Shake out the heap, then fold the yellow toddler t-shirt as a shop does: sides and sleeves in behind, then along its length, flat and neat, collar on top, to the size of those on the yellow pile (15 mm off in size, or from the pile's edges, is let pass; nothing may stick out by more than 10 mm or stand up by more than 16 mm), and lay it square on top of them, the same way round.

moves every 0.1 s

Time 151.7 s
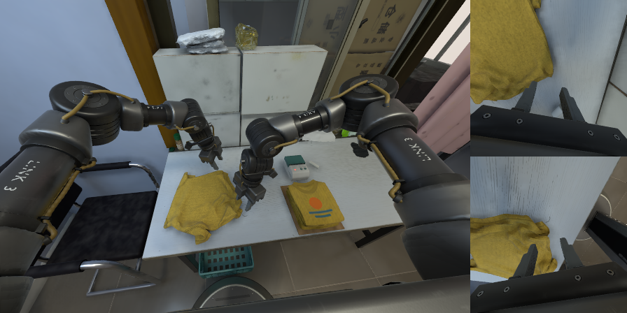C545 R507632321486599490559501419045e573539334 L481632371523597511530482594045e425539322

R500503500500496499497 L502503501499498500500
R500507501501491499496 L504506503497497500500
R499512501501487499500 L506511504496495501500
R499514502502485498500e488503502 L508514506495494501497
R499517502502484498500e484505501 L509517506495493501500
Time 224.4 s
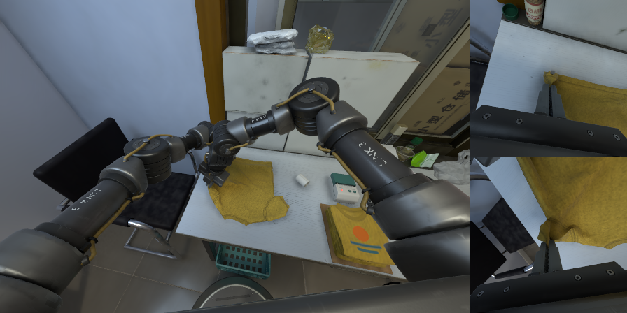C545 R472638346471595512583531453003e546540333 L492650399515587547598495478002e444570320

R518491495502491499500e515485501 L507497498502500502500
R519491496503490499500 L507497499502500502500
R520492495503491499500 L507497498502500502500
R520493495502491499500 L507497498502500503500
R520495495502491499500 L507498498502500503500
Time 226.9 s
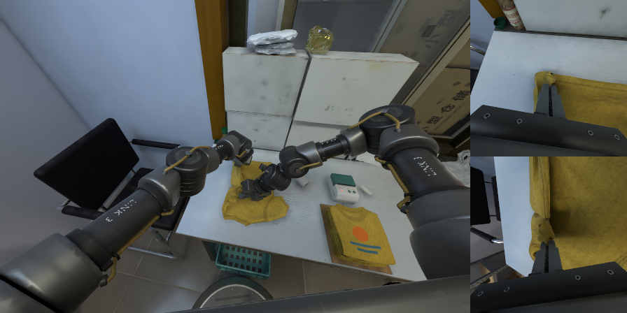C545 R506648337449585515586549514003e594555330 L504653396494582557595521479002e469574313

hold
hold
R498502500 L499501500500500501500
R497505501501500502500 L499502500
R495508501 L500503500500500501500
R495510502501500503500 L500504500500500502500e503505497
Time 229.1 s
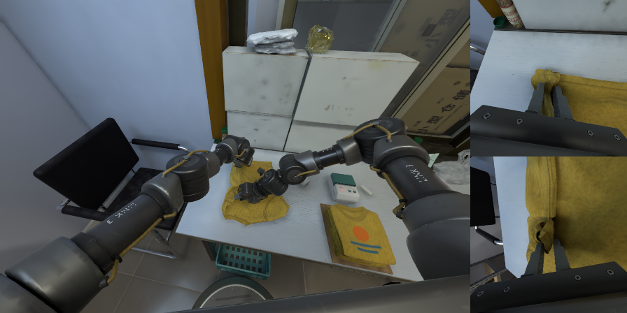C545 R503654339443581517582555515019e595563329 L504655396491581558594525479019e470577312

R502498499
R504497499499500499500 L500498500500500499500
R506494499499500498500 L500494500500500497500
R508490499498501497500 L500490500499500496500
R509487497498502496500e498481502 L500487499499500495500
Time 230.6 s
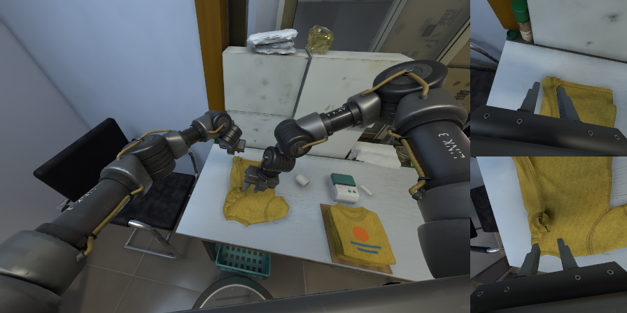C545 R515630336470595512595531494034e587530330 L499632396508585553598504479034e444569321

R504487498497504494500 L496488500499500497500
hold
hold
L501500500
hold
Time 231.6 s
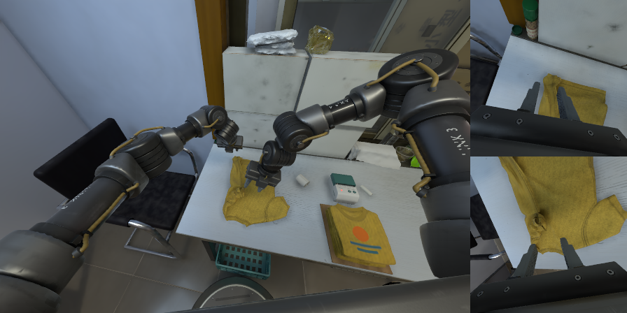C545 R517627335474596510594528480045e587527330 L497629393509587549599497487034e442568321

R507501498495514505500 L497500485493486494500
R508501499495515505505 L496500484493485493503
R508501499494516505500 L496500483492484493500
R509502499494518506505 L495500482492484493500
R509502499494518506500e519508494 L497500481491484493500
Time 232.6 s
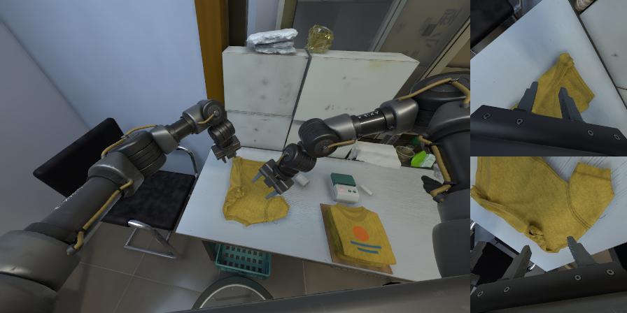C545 R525629334461591511559534427070e606535324 L493629376511595529586477545041e438566322

R503504500493516505500 L499501482492484495500e494488502
R502506500492516505503 L501503481492484497500e500489502
R500507501491516506500 L504504479491483497500e504489502
R500509501491516506500 L506505478491483497500e506491502
R501510501491516506500 L509506477491483497500e506493501
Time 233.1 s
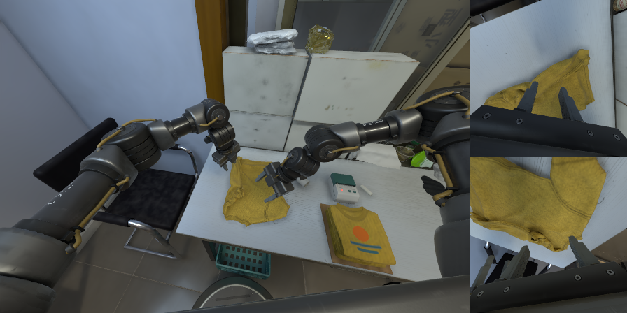C545 R525632335455589510533527410076e611541322 L494631366510598518568480570041e437561323

R500511500491516506506 L510508477491483498500e508496500
R500511501490516506500 L510508477491482498500e509499500
R500511501490516506500 L511508478491482498503e508501499
R500510501491516506500 L511508478491484497500e506501500
R500510501492515506505 L511509479492485497500e504500500
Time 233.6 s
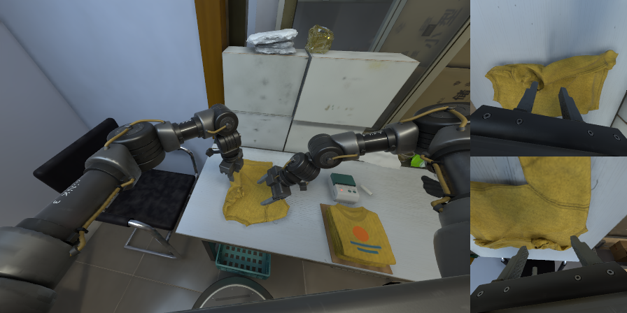C545 R525637335449585509504513401082e615548320 L500635355511599506543490590044e440561322

R500509501493514505500 L510509482493486498500e505499500
R500508501493513505503 L509509484493486498500e505501500
R500507500494511504500 L507509486494488498500e502501500
R500505501495509504500 L506510489495490498500e501501500
R499503500497506502500 L503511494497494499500e501498500
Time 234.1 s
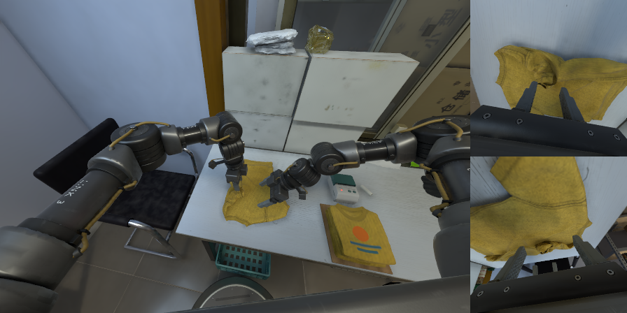C545 R525641336444582511482502402090e618554318 L504640347513599498522499598044e442561322

L501513498e503502500
L500515500e503501500
L500517500e504502500
L500517500e503499500
L500516500
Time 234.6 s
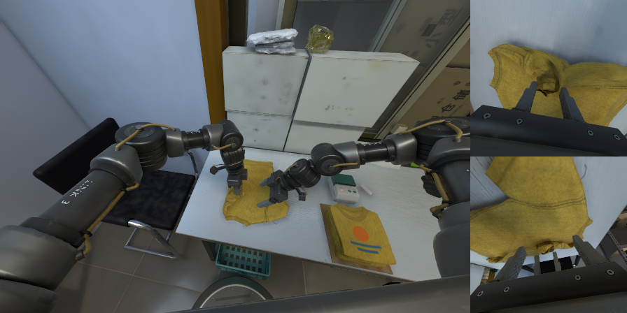C545 R525642336444582512480500402090e618554317 L504647347514599497520500598044e443561322

L499513500
L499510500
hold
L500502500
hold
hold
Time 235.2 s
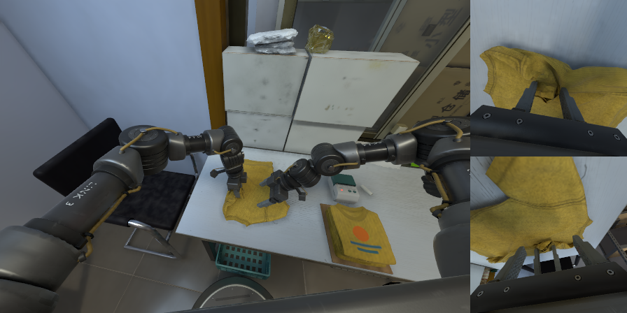C545 R525641336444582512480500402090e618554317 L504652347514599497520500598044e444563322

L500499500500500500495
hold
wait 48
L500500500500500500495
hold
hold
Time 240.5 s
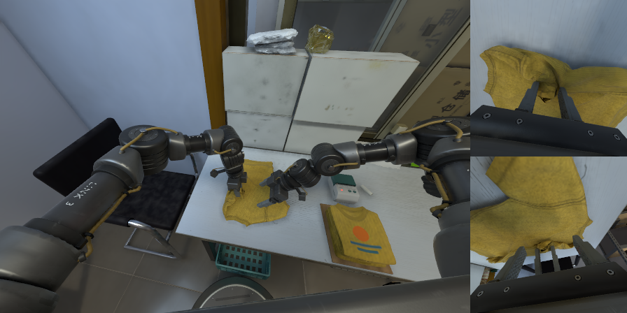C545 R525641336444582512480500402090e618554317 L504651347514599497520500598033e444563322

hold
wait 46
L500500500500500500494
hold
hold
hold
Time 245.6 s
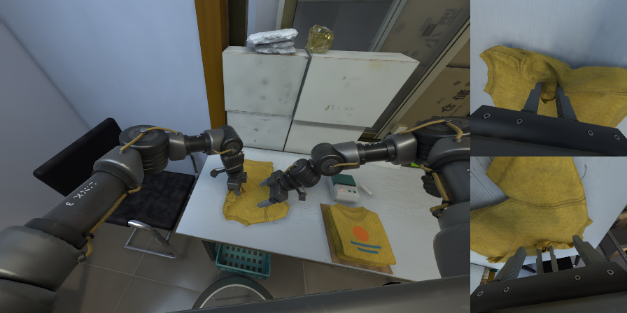C545 R525641336444582512480500402090e618554317 L504651347514599497520500598028e444563322

L499500500500500500495
hold
L499500500500500500497
hold
L500500500500500500497
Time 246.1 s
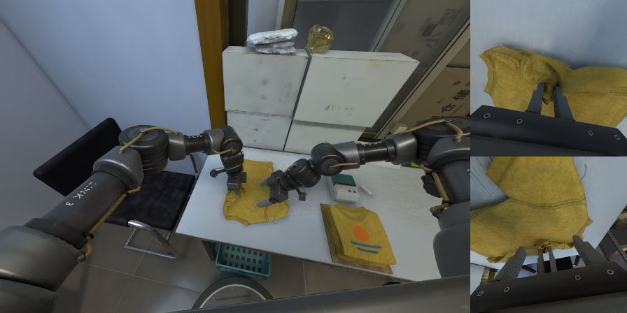C545 R525641336444582512480500402090e618554317 L504652347514599497520500598016e444563322

hold
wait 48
L499500500500500500494
hold
hold
hold
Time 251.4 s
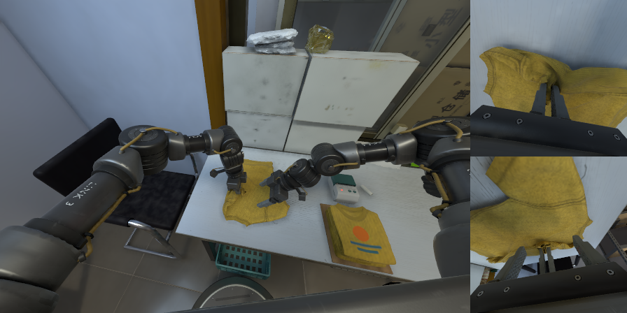C545 R525641336444582512480500402090e618554317 L504652347514599497520500598011e444563322

hold
hold
L500500500500500500497
hold
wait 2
L500500500500500500495
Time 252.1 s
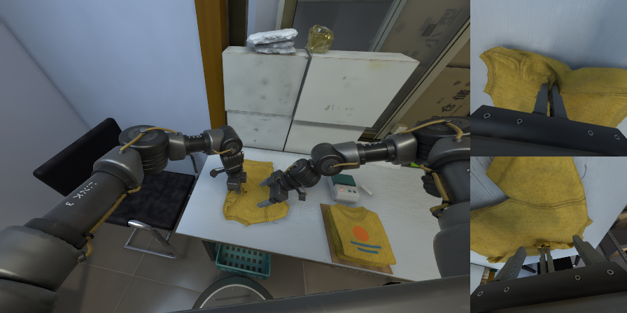C545 R525641336444582512480500402090e618554317 L504652347514599497520500598004e444563322

hold
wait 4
L499498499500497500500
L498497499499493500500
L498495499499490500500
L497494500498488500500
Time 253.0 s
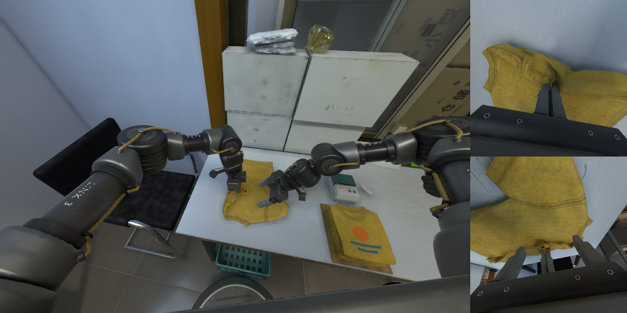C545 R525641336444582512480500402090e618554317 L503651347514599497512501599003e443563322

L497493500498487501500
L497492499498486501500e497493501
L497492498498486501500e496489501
L496492499498486500500e495490502
L496493499497485500500e493492500
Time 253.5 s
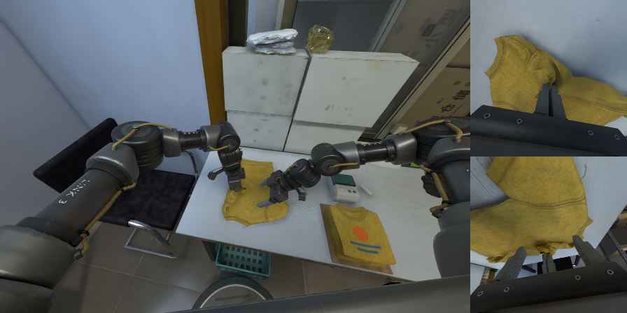C545 R525642336444582512480500402090e618554318 L502647346513599497488504599003e441560323

L495493499497483500500e493492501
L495493499497481500500e491494500
L494493498497480499500e490497502
L494492499497480499500e489495501
R500500500 L493493499497481499500e489493501
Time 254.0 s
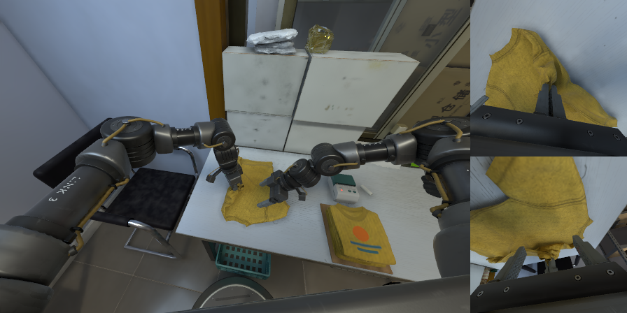C545 R525641336444582512480500402090e618554318 L499643346515599497457509590003e436557323

L494493499497482500500e491495500
L494494498497483500500e491499500
L495495499497485500500e493500500
L497496499497487499500
L498498499
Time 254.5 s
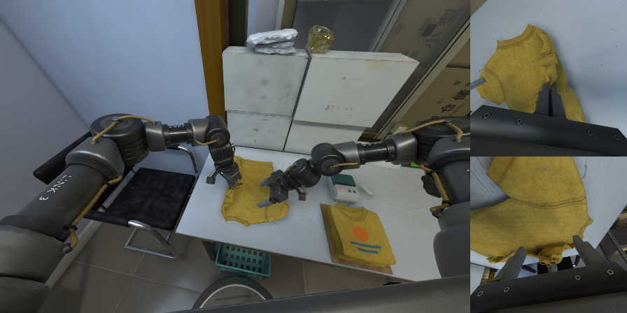C545 R525642336444582512480500402090e619554317 L497641345517599496434514574003e432556323

L499499500500497500500
L500499500500499500500
hold
L500500500
hold
R497501500 L499500500500499500500
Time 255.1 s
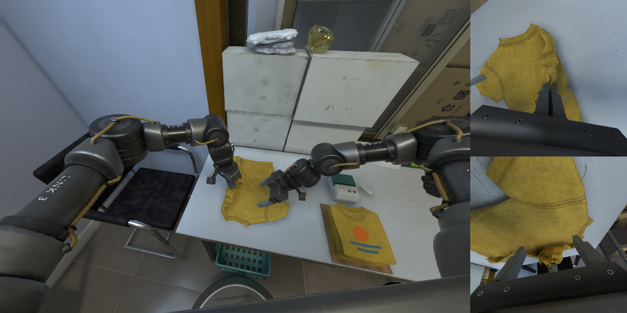C545 R525642336444582512480500402090e618554317 L496640345517598496432515572003e432556323

R492503501 L499499500499497498500
R485507503 L497499500498496497500
R479510504 L496499500498495496500
R475511505 L495498499498494495500
R474512505 L495498499497493494500
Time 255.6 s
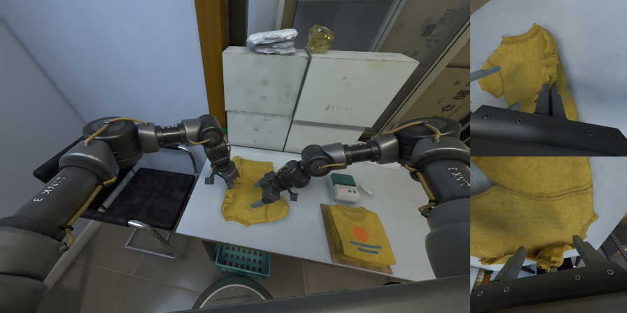C545 R518645337444582512480500402090e611558322 L495640345522597495428520567003e427558323

R476513505 L494498500497493494500
R479512504 L494498500497493495500
R485512503 L494498500497493495500
R490511502e488508504 L494497500497494494500
R494511501e491506503 L493498499497494494500
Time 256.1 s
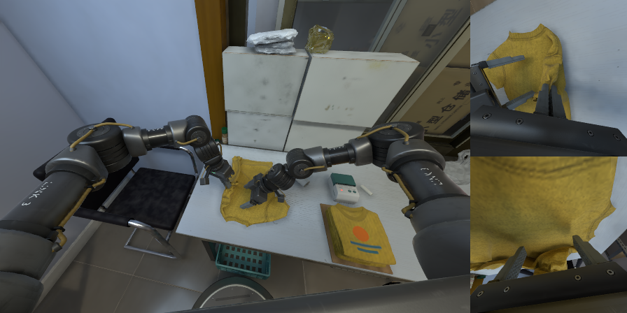C545 R508652339444582511480500402090e602564326 L492639345532594494423530557003e417561321

R495511501 L492497499496495494500
R496511501 L491498500496495494500
R497508501 L491497500496495493500
R498505500 L491499500497495493500
L489500499497495493500
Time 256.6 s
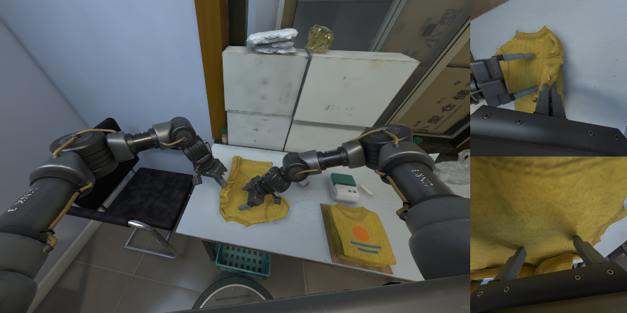C545 R507656340444582512480500402090e599566326 L488638345543590491423542548003e408565318

L488500500496496493500
L487501500496497493500
L487502500496497493500
R500501500 L487501500497496493500
R500501500500500500500 L487501500497496493500
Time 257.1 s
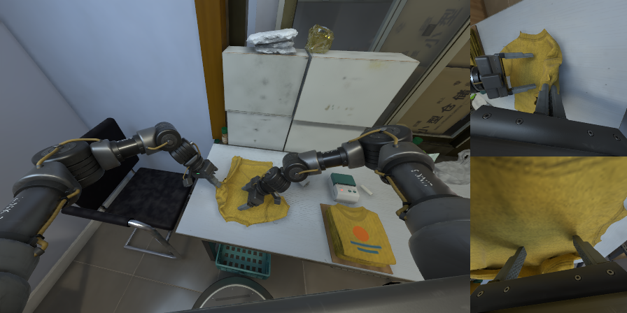C545 R506656340444582512480500402090e599566326 L482638345554583489426554540003e398569314

L487502500497497493500
L488503500497498493500
L489503500497498494500
L489503500497499495500
L489503500498499495500
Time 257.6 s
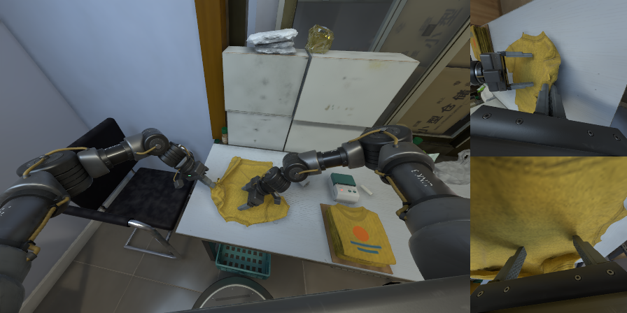C545 R506656340444582511480500402090e599566327 L476639345563577487430563534003e391573309

L489503500498499495500
L490503500498499496500
L491503501498499496500
L494503500
L496502500499499498500
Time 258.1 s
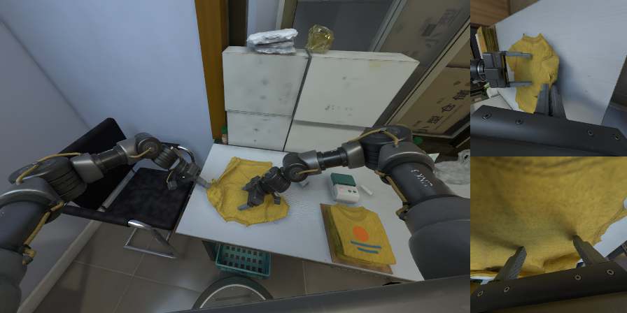C545 R506656340444582511480500402090e599566326 L471641345568572486434569531003e387576307

hold
L499500500500500499500
hold
hold
hold
L498501500
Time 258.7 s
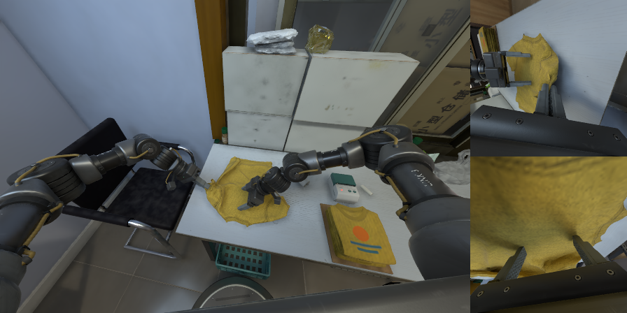C545 R506656340444582511480500402090e599566326 L470641345569571486435570531003e386576306

L497502500499500499500
L495503499499500498500
L494504498499500497500
L493504498
L493505499500500497500
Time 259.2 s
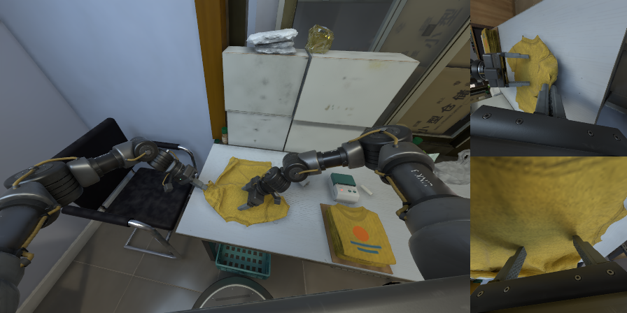C545 R506656340444582511480500402090e599566327 L468643345571568485437572530003e385578305

L492505499
L492506498499500497500
L492505498
L493505498499500498500
L494503499500500498500
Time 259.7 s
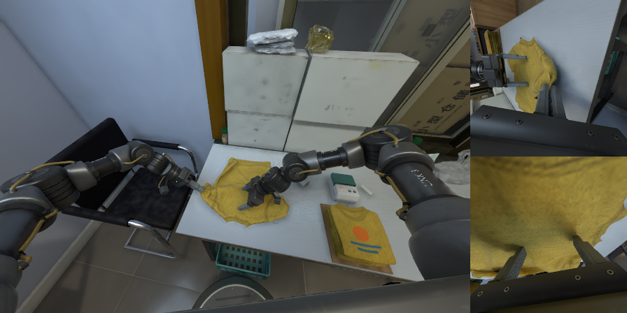C545 R506656340444582511480500402090e599566326 L464646344574565485440575530003e383579303

L496503499500500498500
hold
hold
hold
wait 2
L499503502500500501500e501496501
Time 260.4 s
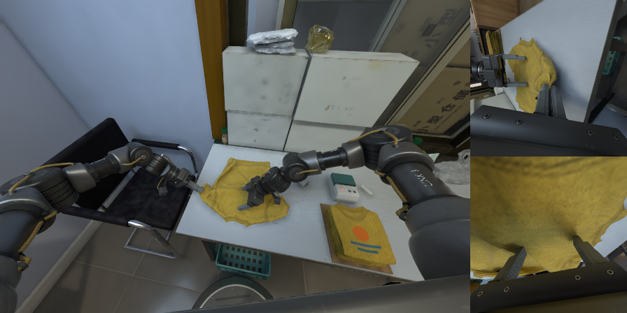C545 R506656340444582511480500402090e599566327 L463646344575564485441575530003e382580302

L499506503500500503500
L499510505501500505500
L500513505501500506500
L499514506501500506500
L499514506501500506500
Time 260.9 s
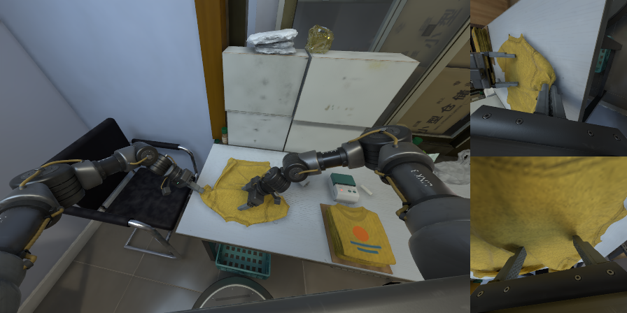C545 R506656340444582511480500402090e599567327 L463652346569571486435570531003e386579304

L498512506501500505500
L498509504501500504510
L498504503501500503505
L498500501500500501511
L497498501
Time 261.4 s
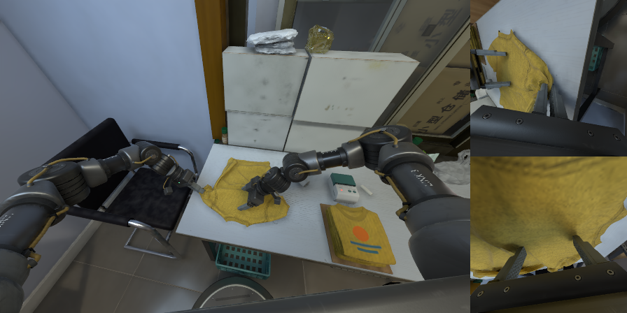C545 R506656340444582511480500402090e599567327 L462655348566574486432566532012e388579306

L497497501500499500515
L497497501
L495497501500500500503
L494495501501501501500
L493493502502502502500
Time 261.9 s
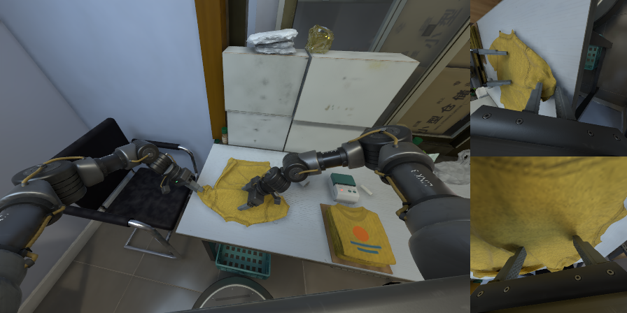C545 R506656340444582511480500402090e599567326 L459653348565575487431565532025e387578306

L492491502503503502500
L490490503503503502505
L491490503503504503500
L494490502504504504500
L498489502506507504500
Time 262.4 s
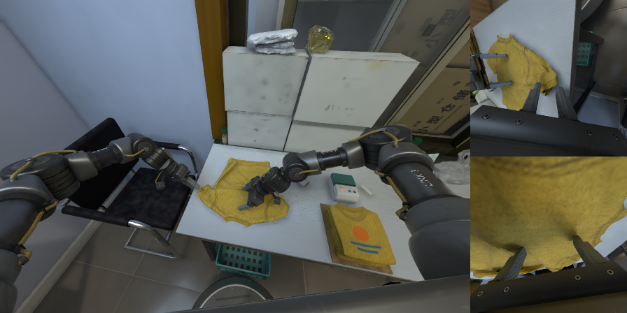C545 R506656340444582511480500402090e599567326 L456648350560579488431559541030e385573306

L500488503507510505500
L502488503507512506500
L503487504508513506503
L503486504509514506500
L504486504510515507500
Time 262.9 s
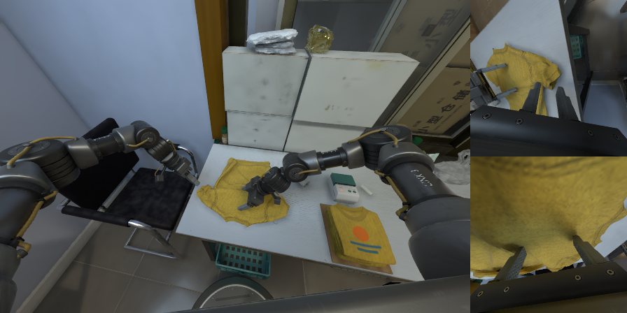C545 R506656340444582511480500402090e599567326 L457641352549586488437545563033e388564310

L504487504510515507500
L504487505510515507500e511478508
L504488505509514506500e511479508
L504490504508513506500
L503492503507511505500
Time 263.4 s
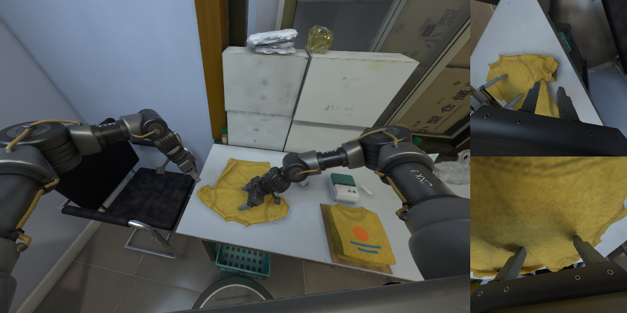C545 R506656340444582512480500402090e599567327 L459636354537593491451527583033e394555314

L502493503506509504503
L500496502504506503500
hold
L500500500500500500500
hold
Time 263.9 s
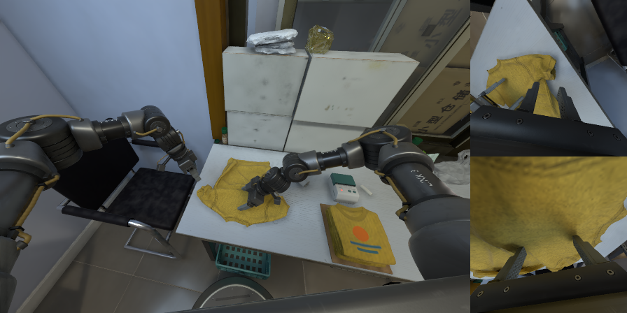C545 R506656340444582511480500402090e599567326 L459634354534594493456522587036e395552315

hold
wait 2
L506501506503501500494
L513503512506502501489
L521504519509503501500
L525504523511504501493
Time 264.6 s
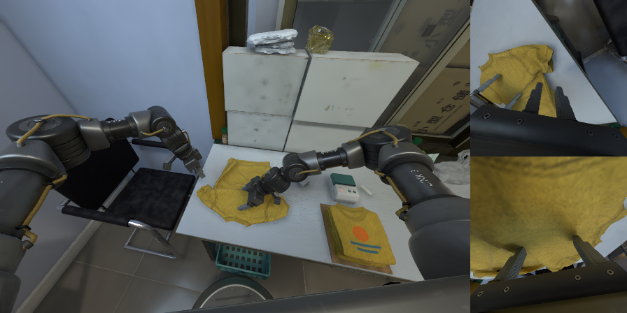C545 R506656340444582512480500402090e599567326 L465635360533594501459514590019e399553317

L530505527512505501500
L532505530513505501496
L533505531513504501500
L533505531513504501495
L532506529513504501500
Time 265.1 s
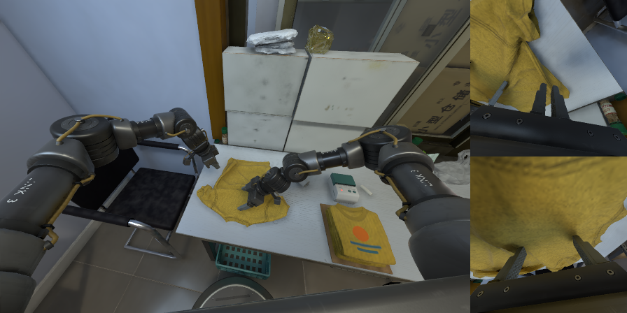C545 R506656340444582512480500402090e599567327 L481638374532593518466493594010e414555321

L531506526512504501500e530505505
L528507522510504502500e531502504
L526508519509504503497
L525510517508504503500
L525511516507504503500
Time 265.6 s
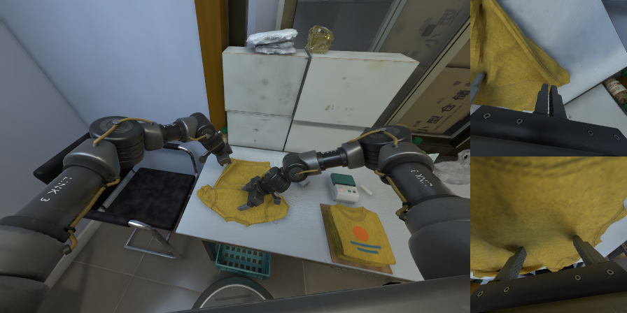C545 R506656340444582512480500402090e599567327 L494642385530590530474477594005e430558323

L524510515507504503500
L522511513507504503495
L519511511506503503500
L514511509505502502500
L508511506
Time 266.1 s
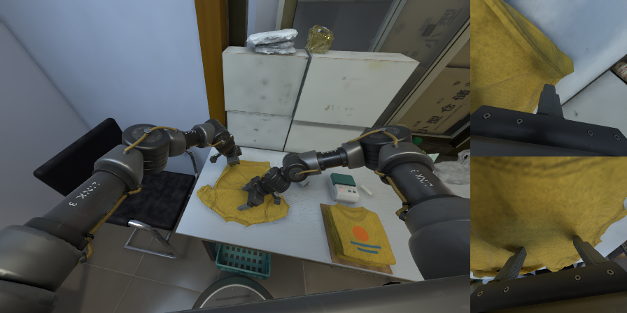C545 R506656340444582512480500402090e599567327 L504647390528588537480467592000e445563322

L503512502
L501512501
L501513501
L501512500
L500511500
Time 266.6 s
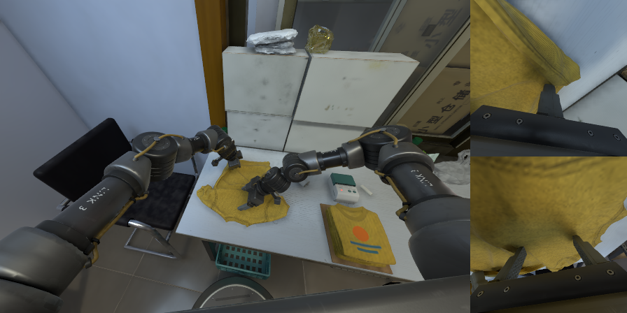C545 R506656340444582511480500402090e599567326 L504654391528588538480467592000e448568321

L500509501
L501507501
L502504501
L503501500
L504501500
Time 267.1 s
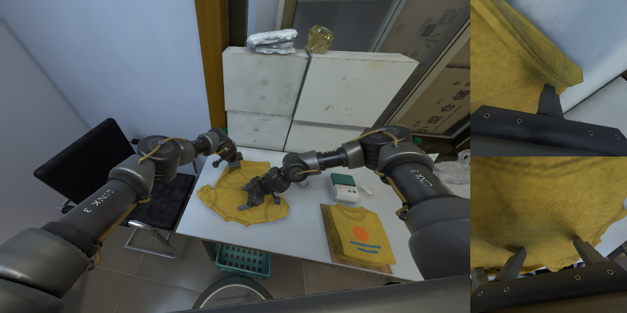C545 R506656340444582512480500402090e599567327 L505656391528588538480467592000e450570320

L505501501
L506501501
L506501501
L507501501
L507501501
